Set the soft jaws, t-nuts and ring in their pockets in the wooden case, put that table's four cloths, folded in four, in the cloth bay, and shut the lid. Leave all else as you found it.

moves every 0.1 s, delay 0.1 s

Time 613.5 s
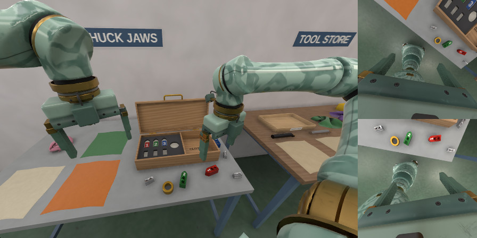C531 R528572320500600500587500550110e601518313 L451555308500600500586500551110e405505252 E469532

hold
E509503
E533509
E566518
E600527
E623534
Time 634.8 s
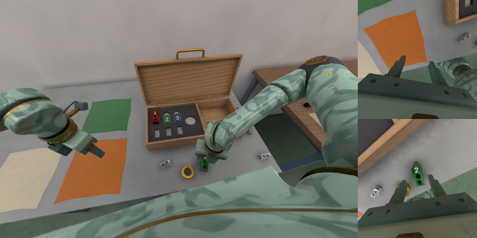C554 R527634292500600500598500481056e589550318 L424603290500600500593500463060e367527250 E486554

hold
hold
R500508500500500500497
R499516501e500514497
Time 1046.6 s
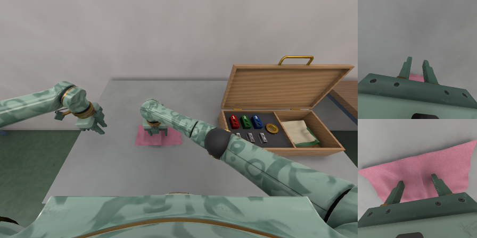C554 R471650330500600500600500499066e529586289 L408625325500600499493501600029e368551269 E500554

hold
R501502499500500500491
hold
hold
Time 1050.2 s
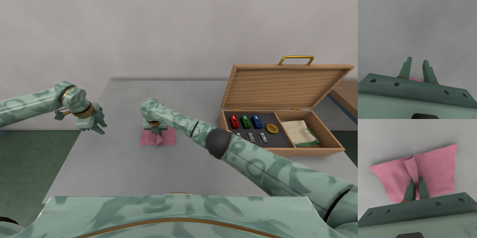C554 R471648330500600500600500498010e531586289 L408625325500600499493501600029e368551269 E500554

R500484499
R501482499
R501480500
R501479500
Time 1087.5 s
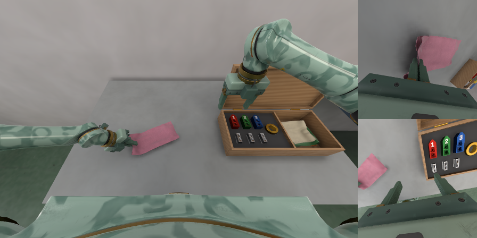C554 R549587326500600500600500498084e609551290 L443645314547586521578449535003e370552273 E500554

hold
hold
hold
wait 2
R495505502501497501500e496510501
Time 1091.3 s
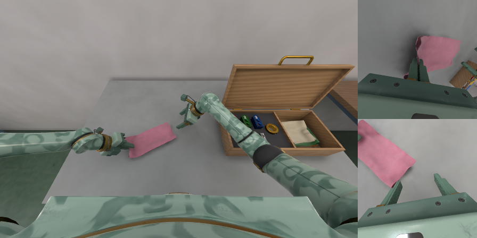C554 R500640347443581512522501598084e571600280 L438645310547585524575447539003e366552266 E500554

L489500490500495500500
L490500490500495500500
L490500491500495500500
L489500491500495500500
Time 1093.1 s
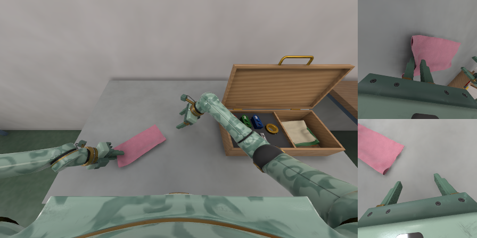C554 R499641347443581512522501598084e571600280 L428645301542585532568447551016e362551252 E500554

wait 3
R496498497500502499500 L497499497
R493496493500504497500 L495499495
R489494490499506495500 L493498494
R487494488498508494500 L491498493
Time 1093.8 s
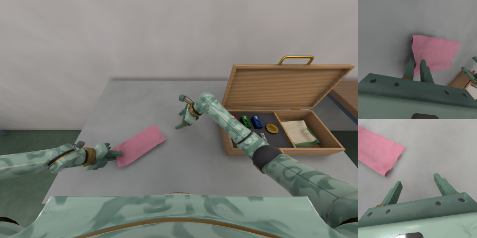C554 R497639345447583515527500596084e570600280 L426645300542585532568447551016e361550250 E500554

R485494487497509492500 L490498492
R484494485497510491500 L488498490
R483493484497511491500 L487495490499499501500
R483494483496511491500 L486493490497498503504
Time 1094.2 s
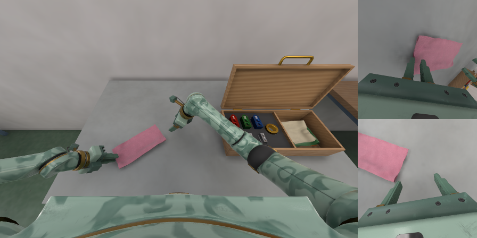C554 R491637340458589517538500592084e566600280 L422644297542585532568448551016e360548246 E500554

R483496483495512491500 L485491492494496507500
R483498483494512491500e472500500 L484489495492494510500
R483500482493512492500 L486487498490493511500
R483501481493513492500 L488486501489491510504
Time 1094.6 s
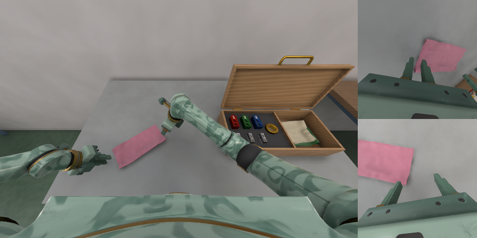C554 R483636332474595516556502583084e554600281 L415639294528593525569462562020e359544240 E500554

R483500480493513492500 L491486504489490509500
R483499481494512492500 L493487506490490508500
R483500481494512492500 L494488508490490509500
R484500482493512492500 L495488508490489509504
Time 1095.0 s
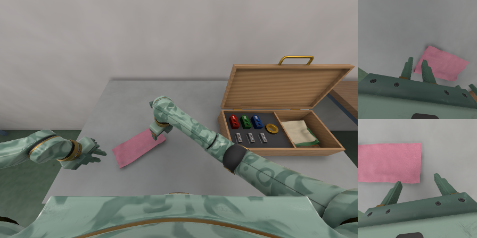C554 R475636324488599510570502571084e541599280 L412634296513598514562481576024e359544245 E500554

R485500483493512492500 L495488508491490508500
R487500485494510493500e477491500 L496489506491491507500
R489500487496508495500e485491503 L497491505493493506500
R491499490497506497500e490492503 L498493504495495504500
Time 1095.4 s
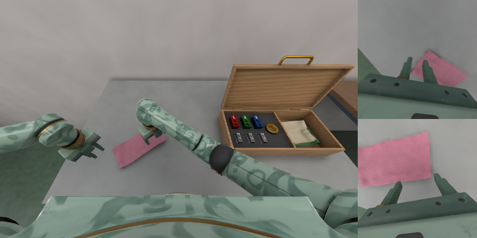C554 R470636317499600502580500560084e532595280 L410629299502600502553497585028e361545253 E500554

R495499494e495496502 L498496503
hold
R500500499500500500500
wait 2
Re504496507
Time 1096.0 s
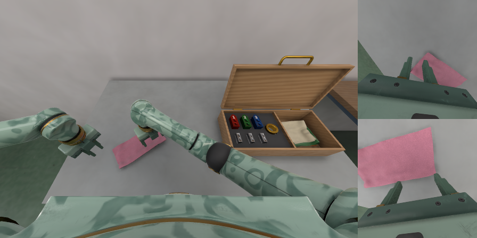C554 R468636316500600501582500558084e530594280 L409629300500600500551499586028e361545254 E500554

Re508492513
R501500500e508491513
Re504495507
hold
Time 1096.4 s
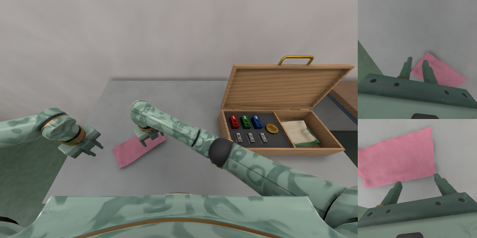C554 R468636316500600501582499558084e533592284 L409629300500600500551499586028e361545254 E500554

hold
hold
B500503500
B500512500
B500523500
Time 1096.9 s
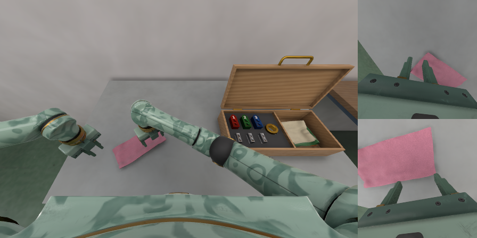C554 R468636316500600501582500558084e531592285 L409629300500600500551500586028e359545254 E500554

L498501499500500500500 B500532500
B500537501
B500537501
B500532500
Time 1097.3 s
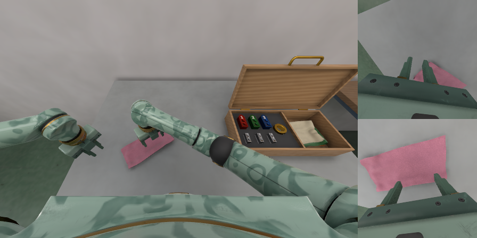C554 R468636316500600501582500558084e533592285 L410629300500600500551500586028e362545254 E500554

L501499500 B500524500
B500513500
R502499500500500500500
hold
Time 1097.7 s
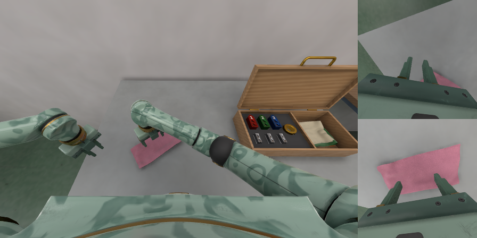C554 R468636316500600501582499558084e534592285 L410629300500600500551500586028e362545254 E500554

hold
hold
R500509499
R502518499
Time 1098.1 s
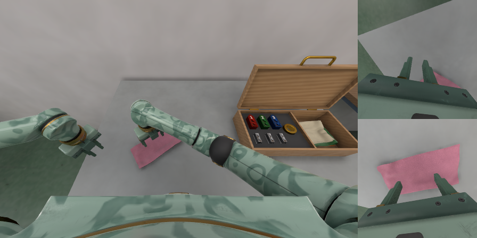C554 R468637316500600501582500558084e533592284 L409629300500600500551500586028e362545254 E500554

R503525499499499500500
R502527498
R501522498
R501514499
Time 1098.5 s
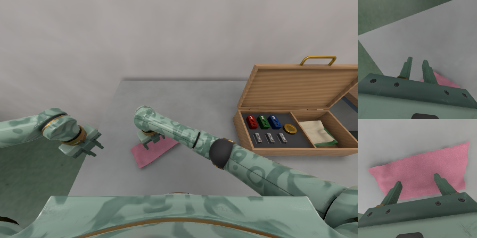C554 R469646315500600500581500558084e533594283 L409629300500600500551500586028e361545254 E500554

R501508500
R500506500
R500503500
R501502500500500500490
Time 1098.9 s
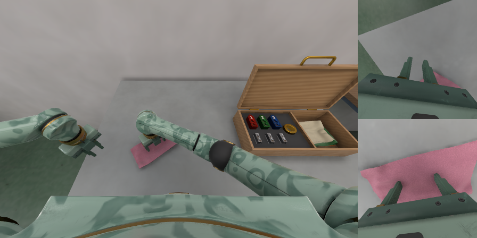C554 R469650315500600500581500558084e533594282 L409629300500600500551500586028e361545254 E500554

R501502500500500499490
R501502500500500499490
hold
R501502500501501500509
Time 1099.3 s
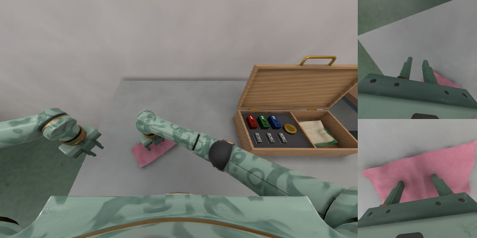C554 R469650315500600499581500559067e533594282 L409629300500600500551500586028e361545254 E500554

hold
R501502500500500500494
hold
hold
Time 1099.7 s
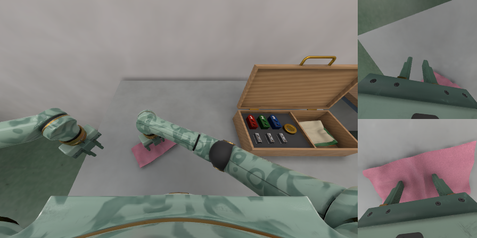C554 R469650315500600500581501558068e533594282 L409629300500600500551500586028e361545254 E500554

R501502500500500499490
R501502500500500499490
hold
hold
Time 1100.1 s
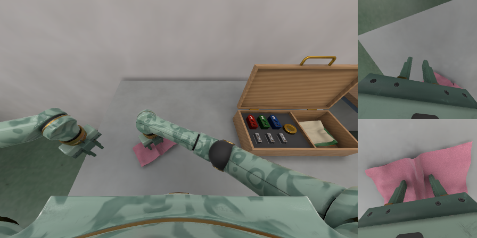C554 R469650316500600499581500559058e533594282 L409629300500600500551500586028e361545254 E500554

R501502500501500500492
hold
hold
hold
R501502500500501499492
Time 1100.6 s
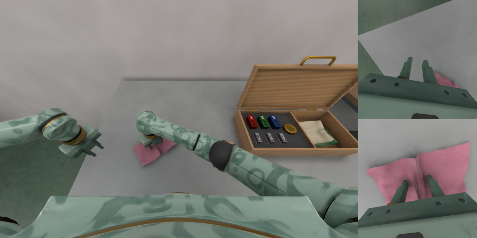C554 R469650316500600500581500559050e533594282 L409629300500600500551500586028e361545254 E500554

hold
hold
hold
R501502500500500500492
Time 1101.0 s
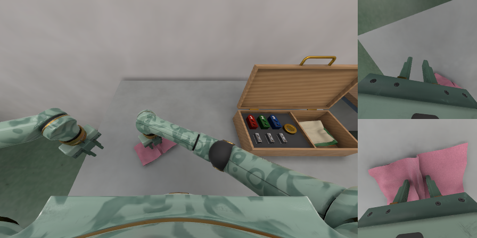C554 R469650315500600500581500558043e533594282 L409629300500600500551500586028e361545254 E500554

hold
hold
hold
R501502500500500499492
hold
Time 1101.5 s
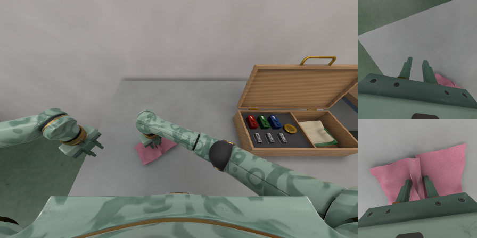C554 R469650316500600500581500558035e533594282 L409629300500600500551500586028e361545254 E500554

hold
hold
R501502500501500500490
R501502500501500500490
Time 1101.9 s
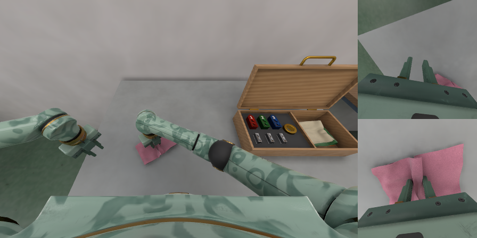C554 R469650316500600500581500558018e533594282 L409629300500600500551500586028e361545254 E500554

R501502500500500500503
hold
hold
R501502499500500499490
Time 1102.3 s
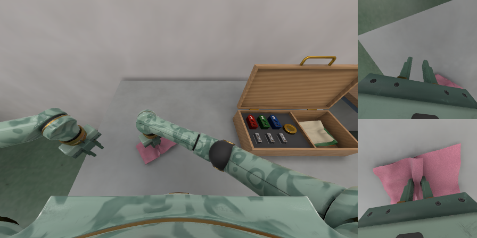C554 R469650316500600500581500559021e533594282 L409629300500600500551500586028e361545254 E500554

R501502499500500499490
hold
hold
R501502500500501500494
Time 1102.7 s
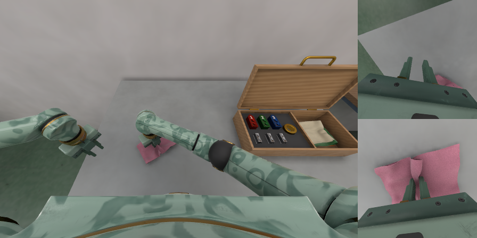C554 R469650315500600500581500559012e533594282 L409629300500600500551500586028e361545254 E500554

R501502500500501500494
R501503500500500500500
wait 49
R501499500
R501496500
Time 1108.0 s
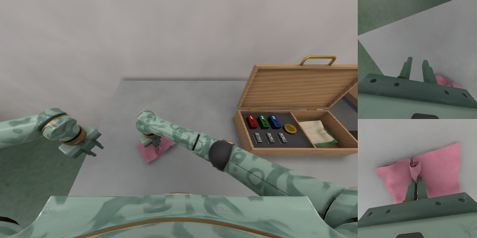C554 R469650316500600500581500558004e533594282 L409629300500600500551500586028e361545254 E500554

R500492500
R500488499
R500486499
R501486500
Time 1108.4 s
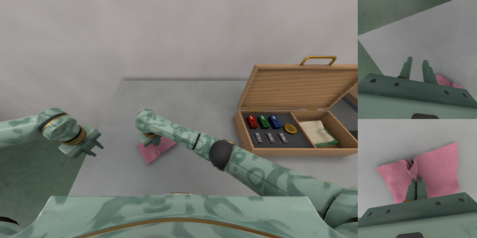C554 R469647315500600500581500558004e533594282 L409629300500600500551500586028e361545254 E500554

R500485500
R500484499
R500483499
R501483500
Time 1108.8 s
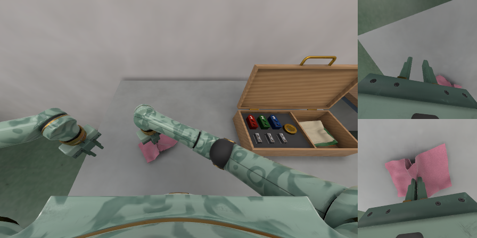C554 R469640315500600500581500558004e533593284 L409629300500600500551500586028e361545254 E500554

R501483500
R500481500
R500480500e502490510
R500480500e505486516
